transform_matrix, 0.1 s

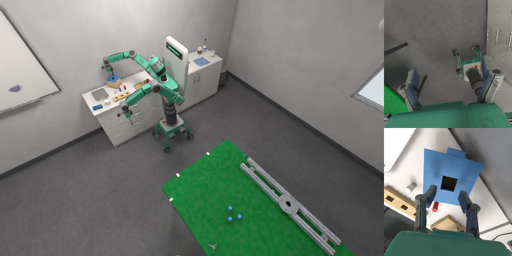R 471 -707 164, 1 0 -100, -77 -63 -1, 48. L 580 227 219, 0 0 -100, 0 -100 0, 116. Base. Camera 738 1511 1582, -37 -50 -79, -82 57 3
right matrix: 0.635 -0.773 0.006 0.471 -0.773 -0.635 0.004 -0.707 0.000 -0.008 -1.000 0.164; gripper: 0.048
left matrix: 1.000 0.000 -0.002 0.580 0.000 -1.000 0.002 0.227 -0.002 -0.002 -1.000 0.219; gripper: 0.116
base: 0.000 0.000 0.000

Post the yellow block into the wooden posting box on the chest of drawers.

right matrix: 0.635 -0.773 0.000 0.462 -0.773 -0.635 -0.001 -0.697 0.001 0.001 -1.000 0.212; gripper: 0.088
left matrix: 1.000 0.000 -0.002 0.580 0.000 -1.000 0.000 0.228 -0.002 0.000 -1.000 0.219
